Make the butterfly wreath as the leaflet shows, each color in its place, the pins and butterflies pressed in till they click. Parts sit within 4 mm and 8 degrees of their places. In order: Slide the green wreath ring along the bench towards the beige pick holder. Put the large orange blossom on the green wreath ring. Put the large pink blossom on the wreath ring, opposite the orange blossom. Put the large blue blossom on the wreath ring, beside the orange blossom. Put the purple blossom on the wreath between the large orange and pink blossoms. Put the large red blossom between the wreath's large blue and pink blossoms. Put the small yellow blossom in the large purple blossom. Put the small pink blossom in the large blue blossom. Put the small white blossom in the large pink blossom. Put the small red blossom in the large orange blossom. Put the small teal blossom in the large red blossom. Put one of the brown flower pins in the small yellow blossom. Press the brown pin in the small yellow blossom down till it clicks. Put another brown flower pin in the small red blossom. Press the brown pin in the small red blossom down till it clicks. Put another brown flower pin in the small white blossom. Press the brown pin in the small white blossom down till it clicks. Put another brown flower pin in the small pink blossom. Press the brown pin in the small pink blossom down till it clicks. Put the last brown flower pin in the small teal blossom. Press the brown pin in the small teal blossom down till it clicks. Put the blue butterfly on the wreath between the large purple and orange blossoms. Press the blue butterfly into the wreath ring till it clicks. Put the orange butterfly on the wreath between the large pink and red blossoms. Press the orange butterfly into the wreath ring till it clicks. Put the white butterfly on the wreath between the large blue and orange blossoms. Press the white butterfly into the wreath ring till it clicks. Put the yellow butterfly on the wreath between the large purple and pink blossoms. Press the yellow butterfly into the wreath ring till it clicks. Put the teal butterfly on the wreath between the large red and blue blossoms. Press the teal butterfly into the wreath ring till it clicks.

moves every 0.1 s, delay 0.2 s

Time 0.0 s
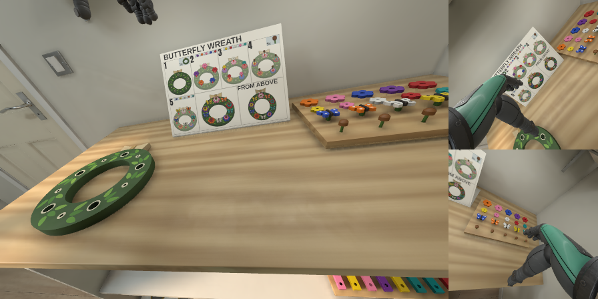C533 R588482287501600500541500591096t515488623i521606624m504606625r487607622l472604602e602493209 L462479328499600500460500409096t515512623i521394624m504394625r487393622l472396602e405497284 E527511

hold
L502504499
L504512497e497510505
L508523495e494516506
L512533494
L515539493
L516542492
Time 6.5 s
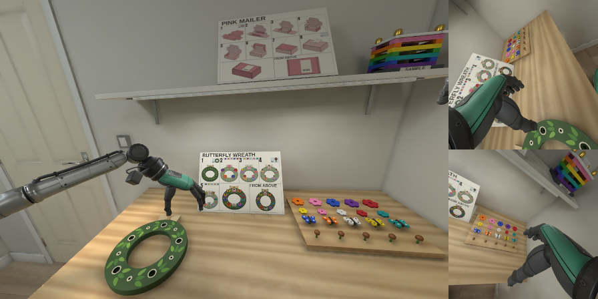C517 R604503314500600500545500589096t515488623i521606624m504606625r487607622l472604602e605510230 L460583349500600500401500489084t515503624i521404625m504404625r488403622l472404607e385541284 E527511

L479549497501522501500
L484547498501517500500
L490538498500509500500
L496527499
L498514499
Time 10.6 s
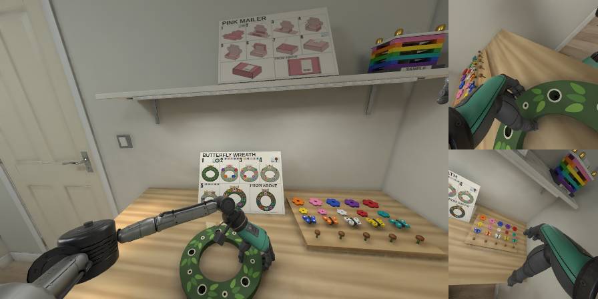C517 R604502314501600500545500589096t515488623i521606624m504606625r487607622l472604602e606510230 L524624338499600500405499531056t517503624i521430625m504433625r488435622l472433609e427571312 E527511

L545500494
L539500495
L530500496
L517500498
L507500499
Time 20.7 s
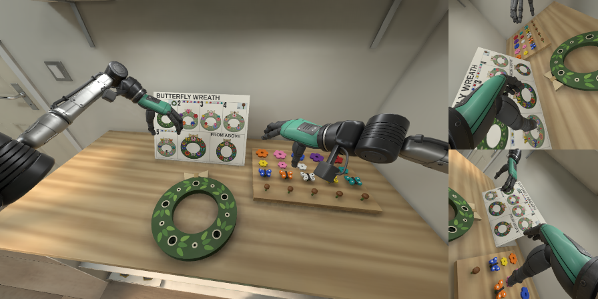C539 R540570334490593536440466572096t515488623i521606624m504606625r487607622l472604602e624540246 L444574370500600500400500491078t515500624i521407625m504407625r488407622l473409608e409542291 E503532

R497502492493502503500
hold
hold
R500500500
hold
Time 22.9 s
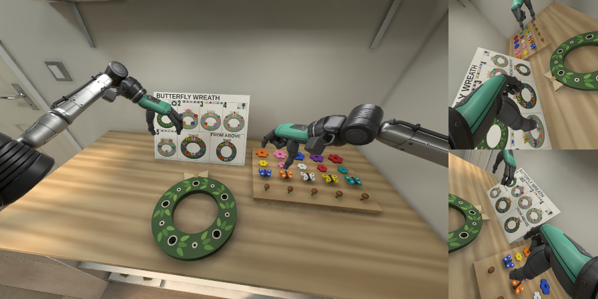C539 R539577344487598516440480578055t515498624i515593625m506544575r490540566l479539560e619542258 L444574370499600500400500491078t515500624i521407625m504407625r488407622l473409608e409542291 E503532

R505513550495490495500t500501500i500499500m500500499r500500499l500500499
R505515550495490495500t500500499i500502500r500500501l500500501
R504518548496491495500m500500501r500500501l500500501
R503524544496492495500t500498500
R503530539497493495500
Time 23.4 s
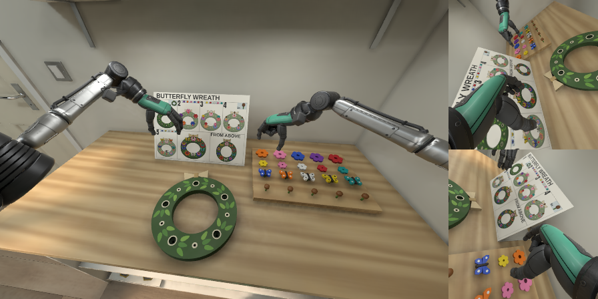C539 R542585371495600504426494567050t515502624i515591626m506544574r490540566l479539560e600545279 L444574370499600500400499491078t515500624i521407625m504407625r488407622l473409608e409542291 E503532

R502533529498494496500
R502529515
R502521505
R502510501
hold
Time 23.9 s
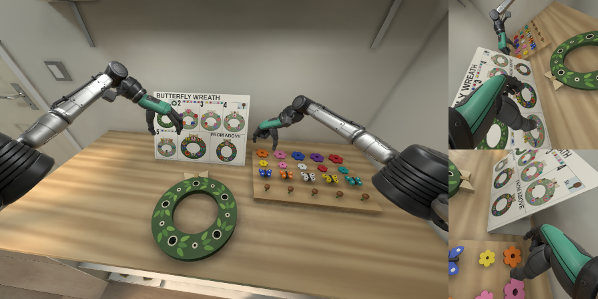C539 R544600383500600499420500560052t515501625i515592626m506544574r490540566l479539560e581549290 L444574370500600500400500491078t515500624i521407625m504407625r488407622l473409608e409542291 E503532

hold
hold
R500500500
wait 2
R500503500
R500507500t500504498i500494493
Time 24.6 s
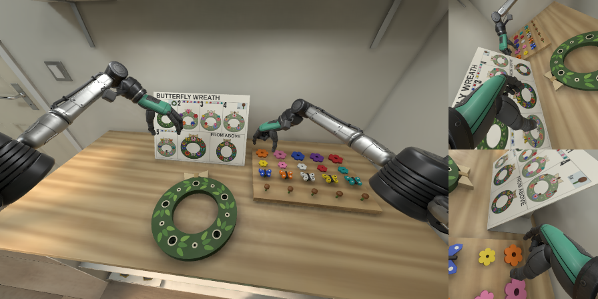C539 R544601384500600500420500560052t515501625i515592626m506544574r490540566l478539560e580549290 L444574370500600500400500491078t515500624i521407625m504407625r488407622l473409608e409542291 E503532

R500509500t500508493i500490486
R500508500t500511486i500494491
R500508500t500504493i500497492
R500508500t500503493
R500509500t500502499i500496497
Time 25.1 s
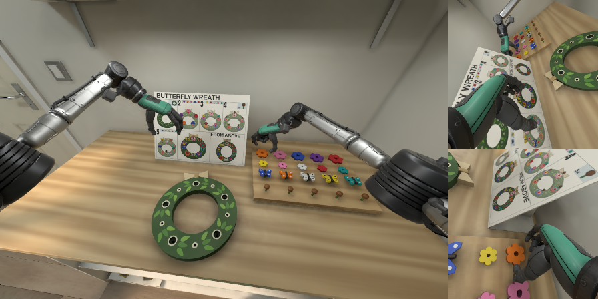C539 R544605384500600500420500560036t515512614i515583615m506544574r490540566l478539560e579551290 L444574370500600500400500491078t515500624i521407625m504407625r488407622l473409608e409542291 E503532

R499508500t499502496i500499499
hold
R500501500t500500498
hold
hold
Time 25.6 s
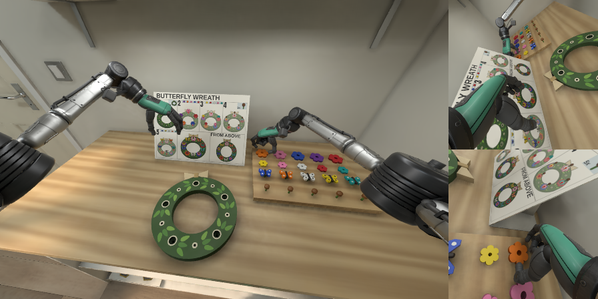C539 R544608384500600500420500560034t515513610i515580612m506544574r490540566l478539560e578553290 L444574370500600500400500491078t515500624i521407625m504407625r488407622l473409608e409542291 E503532

hold
R500508499501499499500
R501516499t501502497i501498496
R501514500t501504496i501496496
R500506500i501496497
R499502500t500505498i500496499
R500502500t500501500i500499500
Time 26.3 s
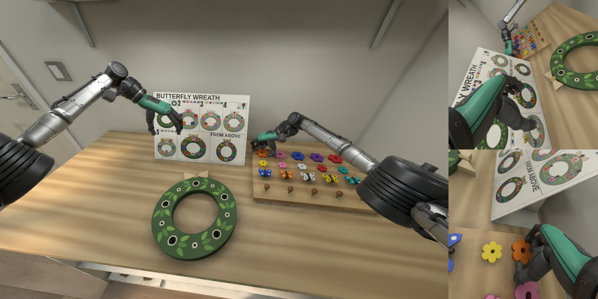C539 R544613384501600500420500560031t516515608i516578608m506544574r490540566l479539560e576554290 L444574370500600500400500491078t515500624i521407625m504407625r488407622l473409608e409542291 E503532

Rt499503500i500497499m500500498r500501498l500500498
Rt500505500i501494499m500500497r500500497l501500497
R500501500r500500497
Rt500508498i501493498m501500497r500500497l501501497
Ri501493498m501500497r500500497
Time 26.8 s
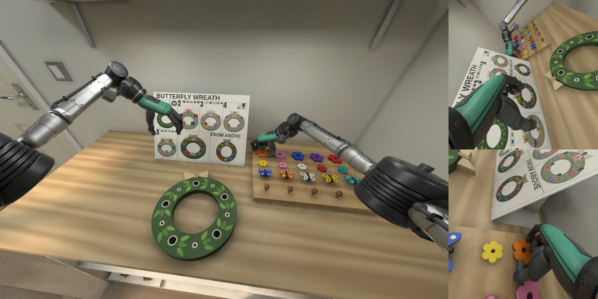C539 R544614384501600501420500560028t516517607i516577608m506544573r490540565l479539558e576555290 L444574370500600500400500491078t515500624i521407625m504407625r488407622l473409608e409542291 E503532

Rm500500497r500500497l500500498
R500500500m500500497r500500497l500500498
R500494500e502494501
R499486499m500500497r500501497l500501498e507491500
R497477493
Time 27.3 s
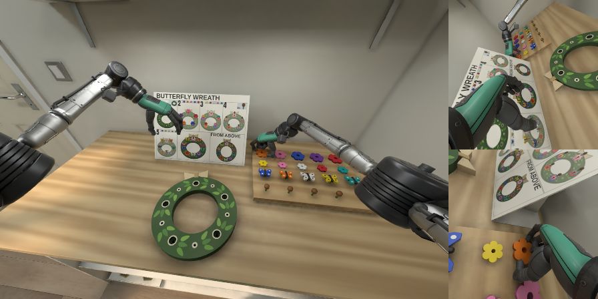C539 R544614384501600500420500560028t517518607i516577608m506544568r490540560l479540554e577554290 L444574370500600500400500491078t515500624i521407625m504407625r488407622l473409608e409542291 E503532

R495474484m500500497l500501498
R492478469500499500500m500500497r500501498
R487486456500497500500
R484494449499497501500e539498475
R484498448499497501500i501492498m500501499r499502499l500501499
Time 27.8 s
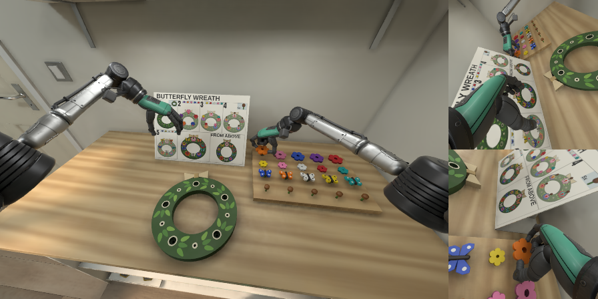C539 R541603374501600501419500559027t517518607i516577608m506544564r490541557l478541551e594552282 L444574371500600500400500491078t515500624i521407625m504407625r488407622l473409608e409542291 E503532

R484499448499497500500
R483499448499497500500
R483499448499496500500
R484500449499496500500e517496482
R484500449499496500500
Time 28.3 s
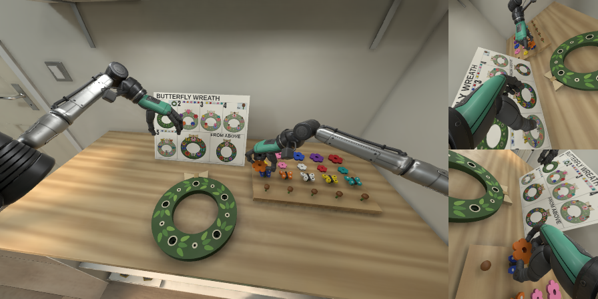C539 R532602346501600501416500554028t517518607i516577608m506545562r490543556l478542550e609551270 L444574371500600500400500491078t515500624i521407625m504407625r488407622l473409608e409542291 E503532

R483499449499496501500
R480500450499496500500
R476500453499496500500
R468500459499496500500
R461499465500496500500e487505516
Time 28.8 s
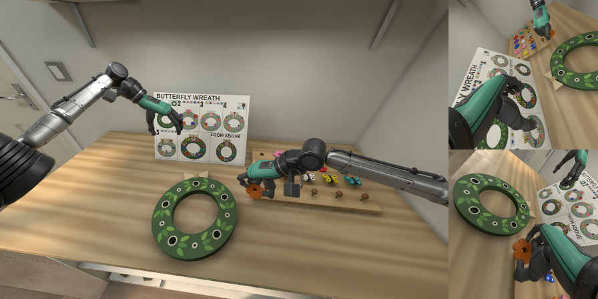C539 R522602318501600501412500548028t517518607i516577608m506545562r490543556l478542550e614550263 L444574371500600500400500491078t515500624i521407625m504407625r488407622l473409608e409542291 E503532

R455499472500497500500e479507525
R452499479499497500500e470510530
R449499483499497501500e464512531
R448500485500497501500e459511530
R449500485500497500500
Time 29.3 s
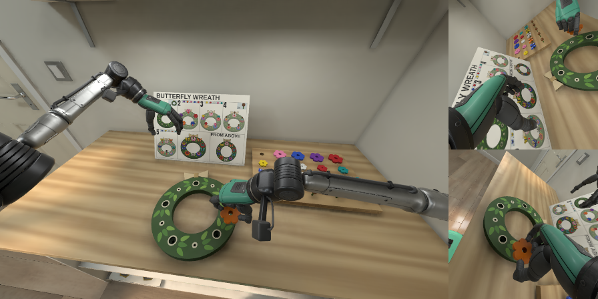C539 R499602302501600500409501542028t517518607i516577608m506545562r490543556l478542550e601555276 L444574370499600500400500491078t515500624i521407625m504407625r488407622l473409608e409542291 E503532

R449500485500498500500
R450503485500498501500
R453508486
R467513490
R482516494501500500500
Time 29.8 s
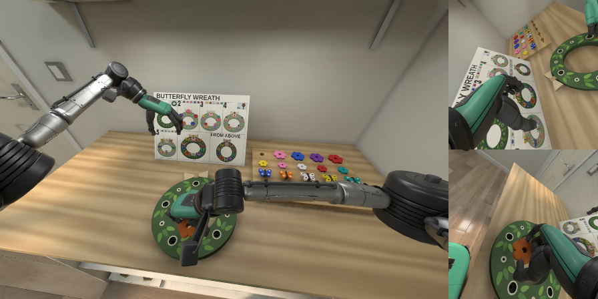C539 R474603295500600499408501538028t517518607i516577608m506545562r490543556l478542550e581560287 L444574370499600500400500491078t515500624i521407625m504407625r488407622l473409608e409542291 E503532

R494511498
hold
hold
hold
hold
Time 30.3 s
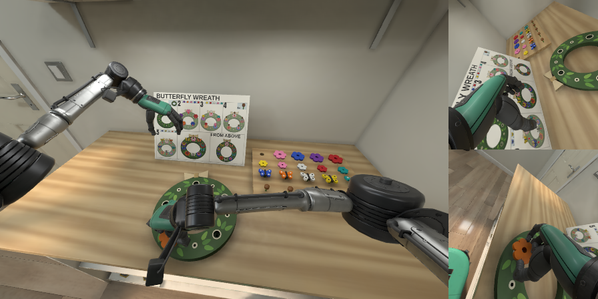C539 R464609292500600500408500538028t517518607i516577608m506545562r490543556l478542550e571564288 L444574370500600500400500491078t515500624i521407625m504407625r488407622l473409608e409542291 E503532

R500505499498499502500
R501510499497498503500
R501510499498498502500
R500507499
R500506499
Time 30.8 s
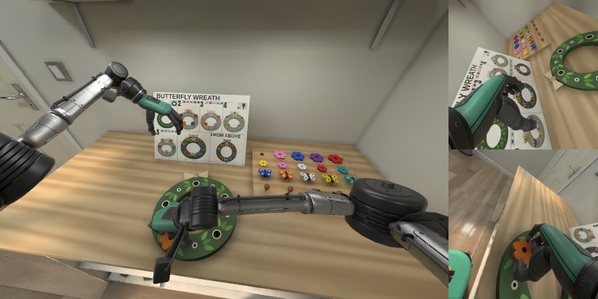C539 R464612292498600497407499536028t517518607i516577608m506545562r490543556l478542550e573566287 L444574370500600500400500491078t515500624i521407625m504407625r488407622l473409608e409542291 E503532

R500505500t500505499i501494498
R500501500t500502500i500498500
R500498500t500499500i500501500e499495503
R500497500t500499500i500502500e499495503
Rt500498500i500502501
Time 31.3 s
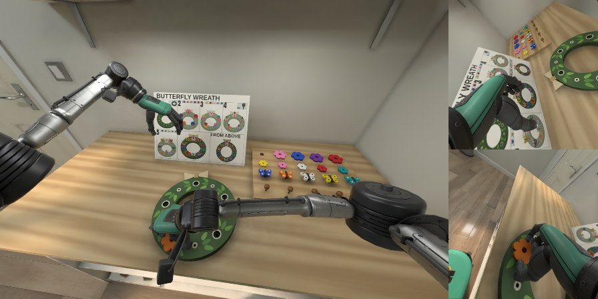C539 R464614291498600497407499536028t516517607i516577608m506545562r490543556l478542550e573567286 L444574370500600500400500491078t515500624i521407625m504407625r488407622l473409608e409542291 E503532

Rt499497502i499502503
Ri499502503
R500499500t499498502m500499505r500499502l500499501
R500494500m500498507r500498506l501498505
R502487501t500499501m500498508r500498504l501497505
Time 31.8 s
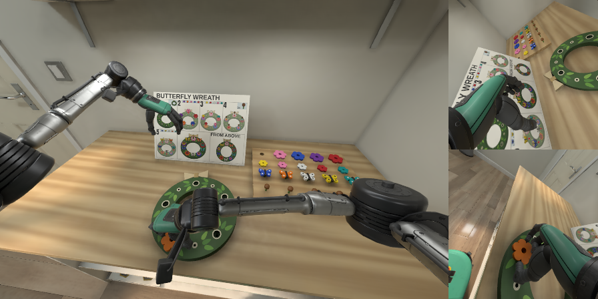C539 R464613291498600497407499536034t516514609i516581611m506545563r490543556l478542551e573565287 L444574370500600500400500491078t515500624i521407625m504407625r488407622l473409608e409542291 E503532

R507480506500500499500m500500506r500499507l501498506
R515476512m500501505r500499505l500500503
R525481522500501500500r500499505l500500503
R535489531500502500500m500500502r500500502
R539495535500503500500r500500501
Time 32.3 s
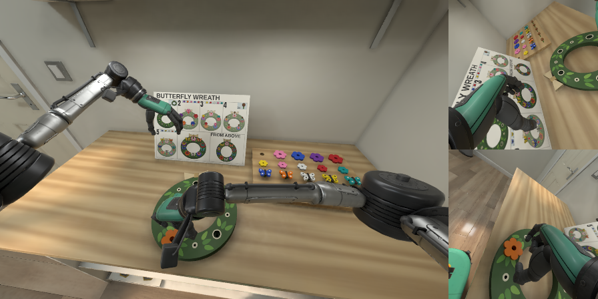C539 R470604297498600497407499537034t516513610i515581611m506544573r490540565l478539558e579560287 L444574370500600500400500491078t515500624i521407625m504407625r488407622l473409608e409542291 E503532

R540498536500504500500l501500501
R540500535500503499500e527490488
R539500535501503499500e524490488
R539501535501504499500e521493488
R540501535500504499500e518494489
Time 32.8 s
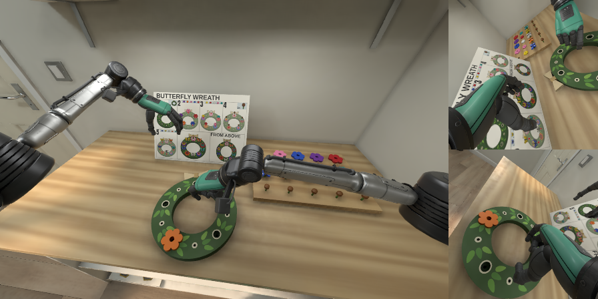C539 R492602317498600498409499542034t516513610i515581611m506543574r490540566l479539559e594555281 L444574370500600500400500491078t515500624i521407625m504407625r488407622l473409608e409542291 E503532

R539500535500504500500
R539499535501504500500
R539500535501504499500
R539500535500505499500
R539500535500505499500
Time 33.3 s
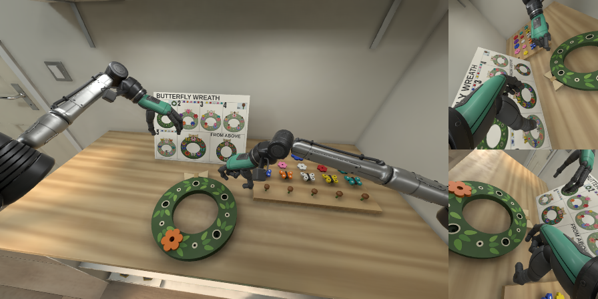C539 R513602336499600499413500549034t516513610i515581611m506543574r490540566l479539559e602553276 L444574370500600500400500491078t515500624i521407625m504407625r488407622l473409608e409542291 E503532

R540500535501504500500
R540500535501504500500
R539500535501504499500e498496503
R538500535500503499500e495496505
R539500535500503499500e492498508
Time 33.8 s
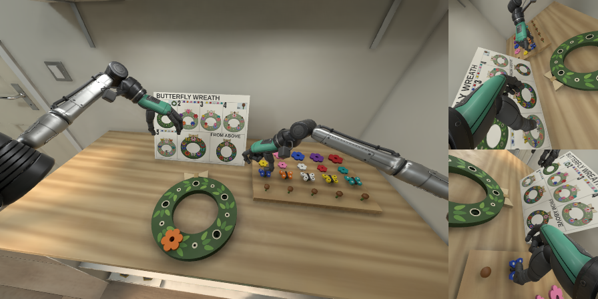C539 R535602355499600499417500556034t516513610i515581611m506543574r490540566l479539559e603552275 L444574370500600500400500491078t515500624i521407625m504407625r488407622l473409608e409542291 E503532

R539501535501503499500e489499510
R539501535501503500500
R538504535
R535509532
R525514522501501499500
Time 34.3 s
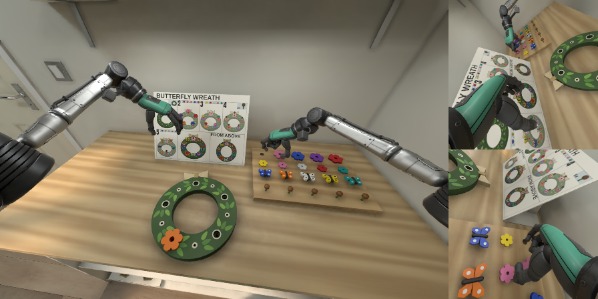C539 R556603375499600499420500560034t516513610i515581611m506543574r490540566l479539559e595552282 L444574370499600500400500491078t515500624i521407625m504407625r488407622l473409608e409542291 E503532

R514516512
R506511505
hold
hold
hold
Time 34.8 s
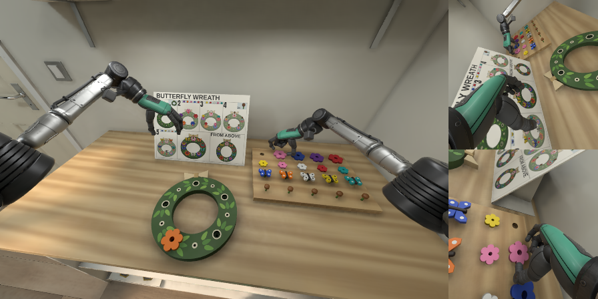C539 R563609381500600500420500560034t516513610i515581611m506543574r490540566l479539559e586552286 L444574370500600500400500491078t515500624i521407625m504407625r488407622l473409608e409542291 E503532

hold
R500507499
R501513499t500503497i500497496
R500512499t501505496i501495496
R500506500i501495497
R500503500t501504499i501496500
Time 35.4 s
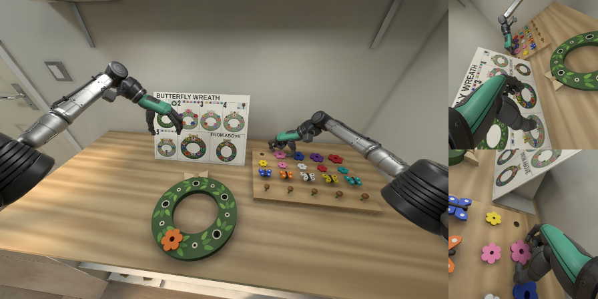C539 R564612381500600500420500560033t516514610i515580610m506543574r490540566l479539559e586554286 L444574370500600500400500491078t515500624i521407625m504407625r488407622l473409608e409542291 E503532

R500502500t500501500i500498500
Rt499504500i500496499m500500498r500500498l500500499
Rt500506499i501494498m500500497r500500497l500500497
Rm500500497
Rm500500497r500500497
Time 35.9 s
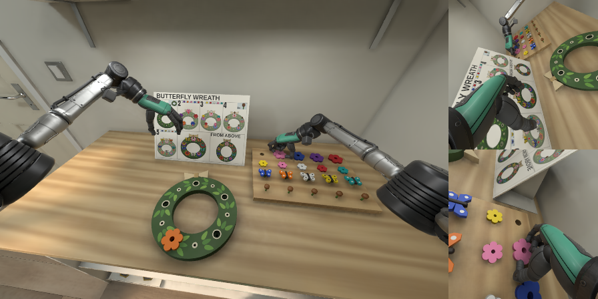C539 R564613381500600500420500560028t516517607i516577608m506543573r490540565l479539559e585554287 L444574370500600500400500491078t515500624i521407625m504407625r488407622l473409608e409542291 E503532

Rt500506499m500500497r500500497l501501498
Rm500500497l501501498
R500500500m500500497r500500497l501501498
R500495500m500500497l500500498
R499487499m500500497r500501497l500500498
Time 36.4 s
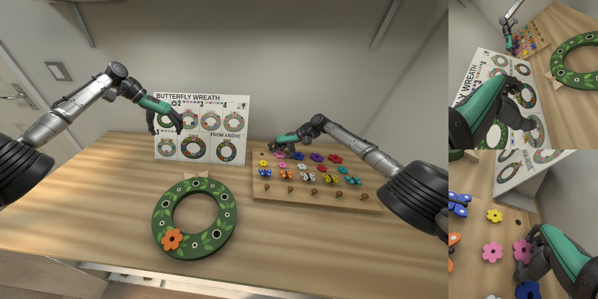C539 R564613381500600500420500560028t516517607i517577608m506544568r490540560l479540554e585554287 L444574370500600500400500491078t515500624i521407625m504407625r488407622l473409608e409542291 E503532

R493479495500502500500
R484476488500504500500m500500497r500501498l500501498
R472481479500506500500e530493483
R462489472500509500500
R457495467499511500500m500501499r500501499l500501499
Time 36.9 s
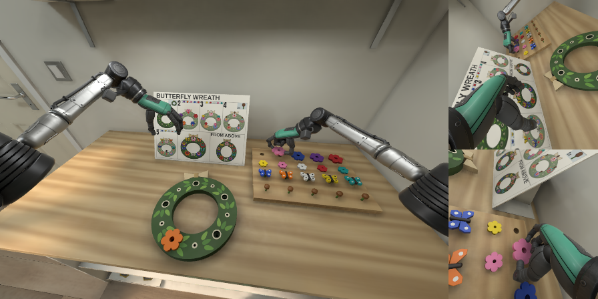C539 R557605376501600501424500565028t516517607i517577607m506544564r490541557l478541552e595552281 L444574370500600500400500491078t515500624i521407625m504407625r488407622l473409608e409542291 E503532

R455498467499512501500
R455499468500514501500
R455499469500515500500m500501500r499501499
R453499471499515500500
R452499474499516501500
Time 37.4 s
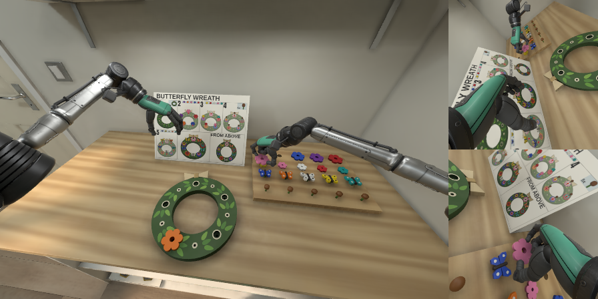C539 R533604359501600501441500581028t516517607i517577607m506545563r490542556l478542551e603551276 L444574371500600500400500491078t515500624i521407625m504407625r488407622l473409608e409542291 E503532

R450500477500516501500e480503515
R449500481500515500500
R448499485500515500500
R447499487500514500500
R447500489500513500500e454505520
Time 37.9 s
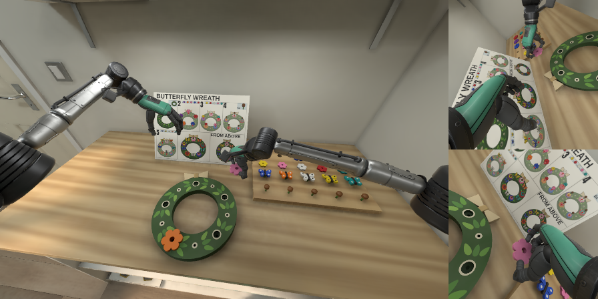C539 R506604347500600500467500594028t516517607i517577607m506545563r490543556l478542551e590553284 L444574371499600500400500491078t515500624i521407625m504407625r488407622l473409608e409542291 E503532

R447501489500511500500e451503517
R449504490500509500500e450504513
R452508490500507500500e453506508
R466514492500504500500e466508503
R481516496e481507499
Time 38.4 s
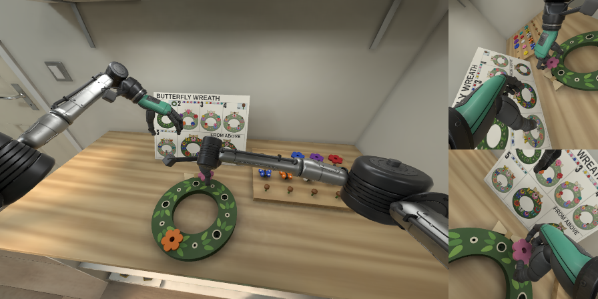C539 R480605342500600500484500599028t516517607i517577607m506545563r490543556l478542551e569555292 L444574370500600500400500491078t515500624i521407625m504407625r488407622l473409608e409542291 E503532

R493510499
hold
hold
hold
hold
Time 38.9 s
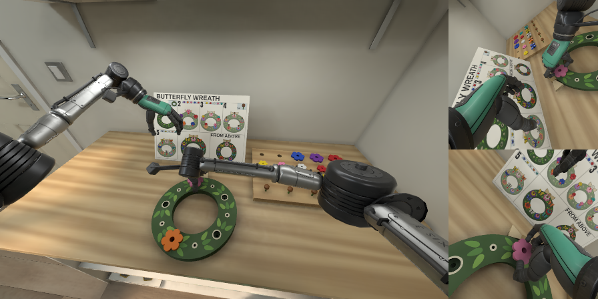C539 R473610341500600500486500599028t516517607i517577607m506545563r490543556l478542551e559558292 L444574371500600500400500491078t515500624i521407625m504407625r488407622l473409608e409542291 E503532

R501501499500499501500
R501503498
R501505499500500501500
R500506499
R500506500
R500504500t501505499i500495499
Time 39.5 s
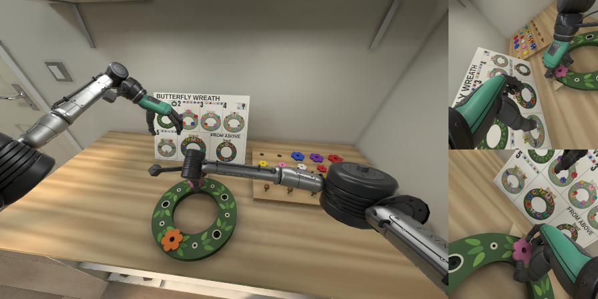C539 R473612341499600500486499599028t516517607i517577607m506545563r490543556l478542551e560559292 L444574371500600500400500491078t515500624i521407625m504407625r488407622l473409608e409542291 E503532

R500500500t500502500i500498500
R500498500t500499500i500501500
R500497500
Rt500498500i500502501
Rt499497502i499503503
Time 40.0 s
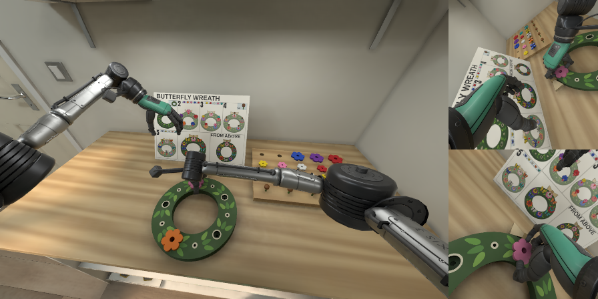C539 R473613341499600500486499599030t516517607i516578608m506545563r490543556l478542551e559560292 L444574371500600500400500491078t515500624i521407625m504407625r488407622l473409608e409542291 E503532

R500500499t499496503m500500501r500500501
R500499499t499498502m500499505r500497503l500499501
R500494500m500499506r500498506l501498505
R502488501t500500501i500500501m500500506r500499504l500498504
R512483504500502500500m500500506r500500503l501498506
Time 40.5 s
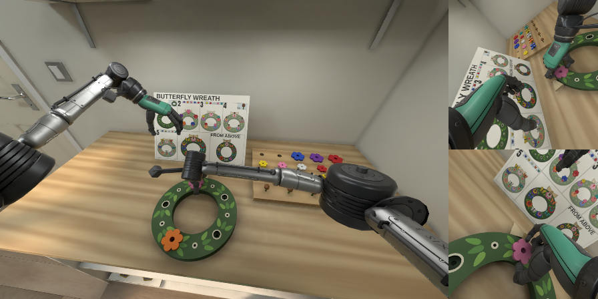C539 R473612341499600500486499599034t515513610i515581611m506544567r490540559l478541552e560559292 L444574371500600500400500491078t515500624i521407625m504407625r488407622l473409608e409542291 E503532

R524481508500505500500m500499505r500500502
R537486513500509500500m500499504l501500504e525492499
R547493515500513500500r500500502l500500502e529494497
R550497517500516500500r500500502e528497495
R550499517500518500500r500500502l500500501e524499494
